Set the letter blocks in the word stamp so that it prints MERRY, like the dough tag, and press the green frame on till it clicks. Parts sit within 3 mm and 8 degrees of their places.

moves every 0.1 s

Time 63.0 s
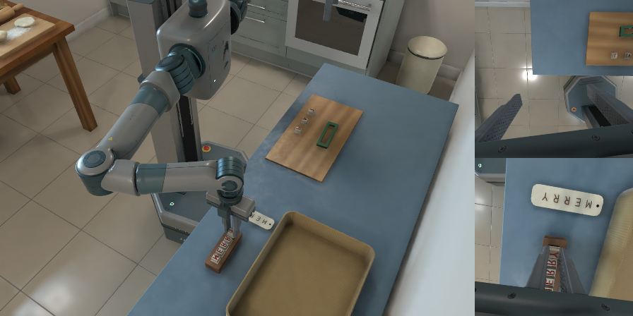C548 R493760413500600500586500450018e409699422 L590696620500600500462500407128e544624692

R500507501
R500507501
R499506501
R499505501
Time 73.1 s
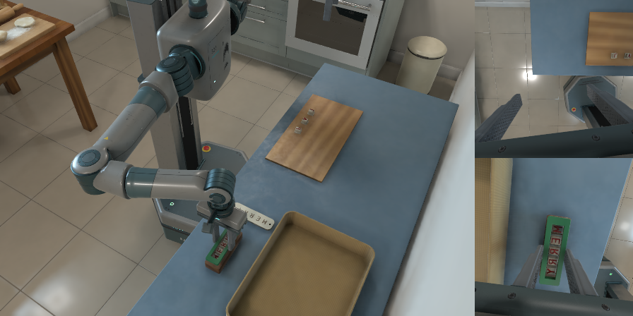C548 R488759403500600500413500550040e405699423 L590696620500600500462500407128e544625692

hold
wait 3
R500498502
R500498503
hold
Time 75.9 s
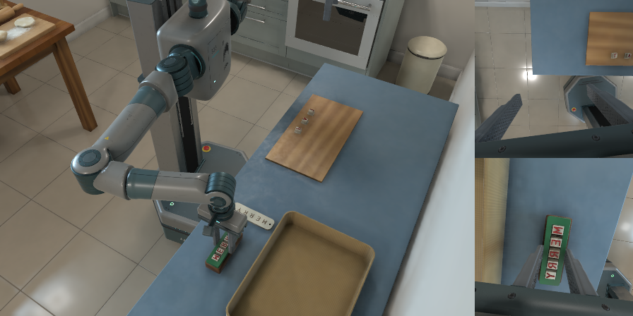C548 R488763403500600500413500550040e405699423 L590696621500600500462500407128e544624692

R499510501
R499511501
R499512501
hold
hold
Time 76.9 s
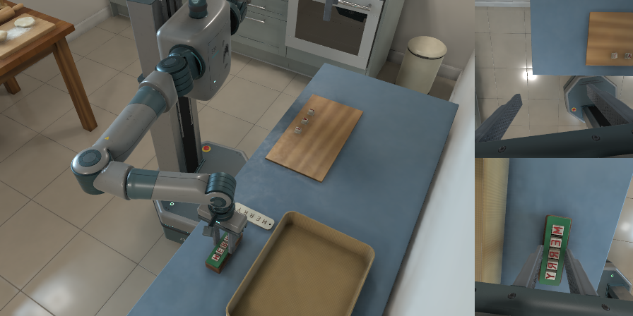C548 R488764403500600500413500550040e405699423 L590696620500600500462500407128e544625692

hold
hold
hold
hold
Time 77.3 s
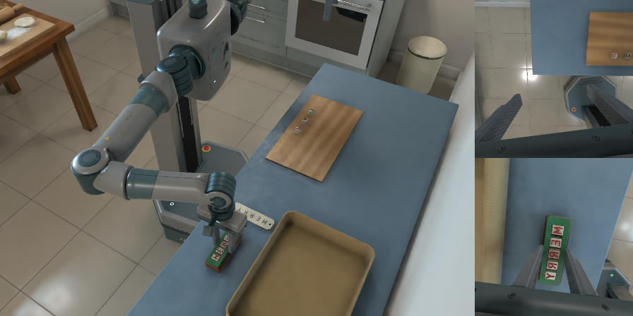C548 R488763403500600500413500550040e405699423 L590696620500600500462500407128e544625692

hold
R499500501
R499501501
R499502501
R500501501500500500523
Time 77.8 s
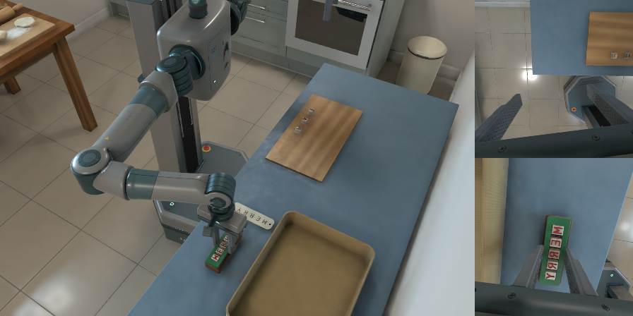C548 R487764403500600500413500550040e405699423 L590696620500600500462500407128e544624692

R500500501
hold
hold
R499497501
R499487501
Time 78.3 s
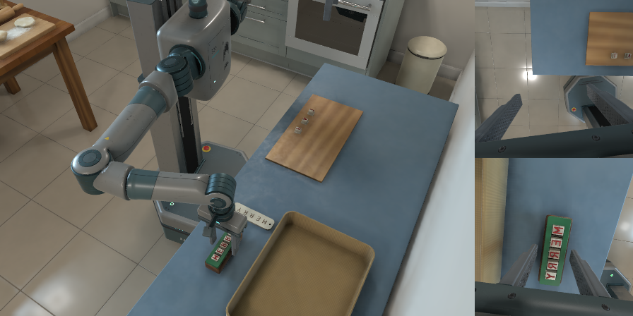C548 R487764403500600500413499550063e405699423 L590696620500600500462500407128e544625692

R499474502
R499456504
R498443507
R494436516
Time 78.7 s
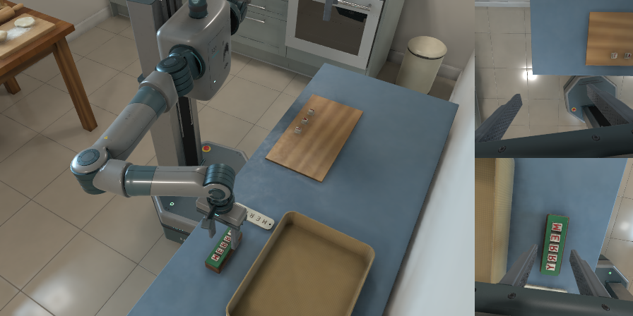C548 R487753403500600500413500550063e406698423 L590696620500600500462500407128e544625692

R491436524
R489447529
R489461528
R491477521500500500500
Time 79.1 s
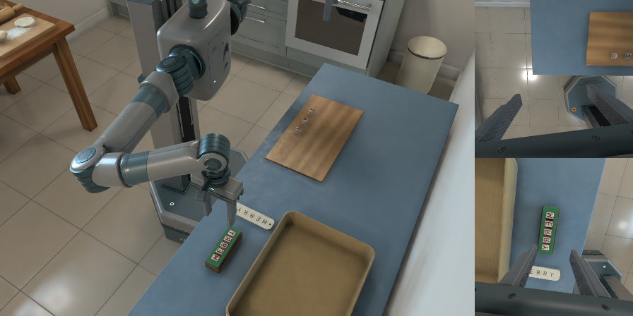C548 R485737410500600500413500550063e406697423 L590696620500600500462500407128e544624692

hold
R497495506
hold
hold
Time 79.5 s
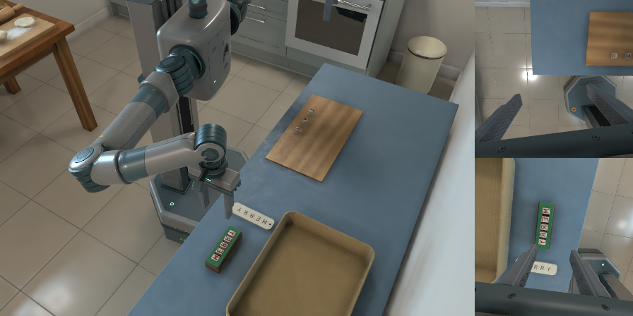C548 R484733414500600500413500550063e405697423 L590696620500600500462500407128e544624692

hold
hold
hold
hold
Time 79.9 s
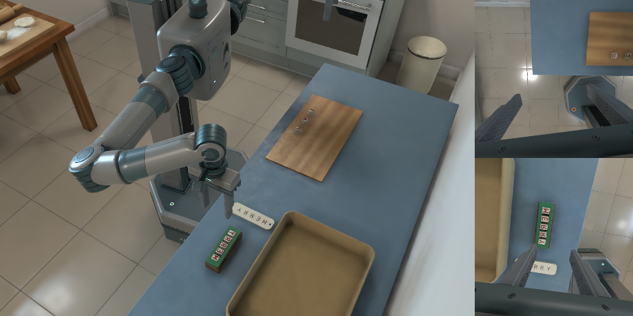C548 R484733414500600500413500550063e405697423 L590696620500600500462500407128e544625692

hold
hold
hold
hold
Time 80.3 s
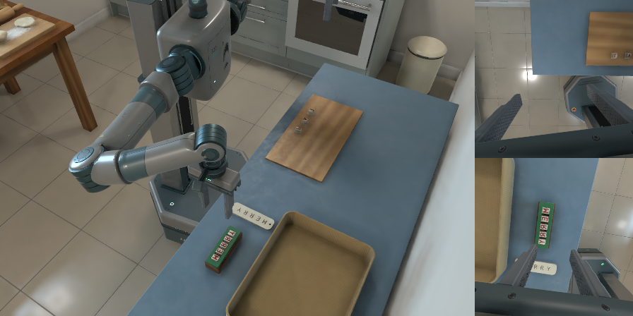C548 R484733414500600500413500550063e405697423 L590696620500600500462500407128e544625692

done
